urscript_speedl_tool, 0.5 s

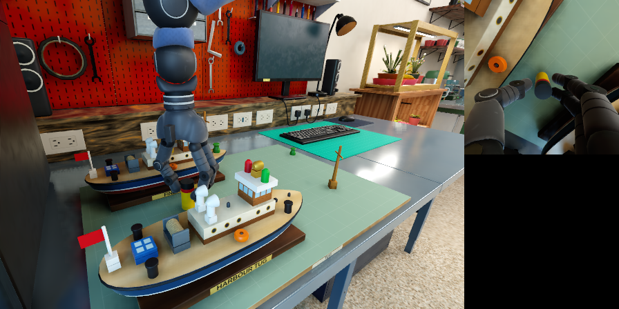R -96 260 455, 4 100 -1, 94 -4 -33, 35, tips 0 -30 177, 15 29 178, -15 28 178. Camera 1174, 1 36 93, 100 -3 0

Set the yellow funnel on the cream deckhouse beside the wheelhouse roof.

speedl(in_tool([0.000, 0.000, 0.000, 0.00, 0.00, 0.00]), a=5)
rq_move(226)
set_thumb([0.000, 0.021, 0.000])
set_index([0.000, -0.018, -0.001])
set_middle([0.000, -0.019, 0.000])
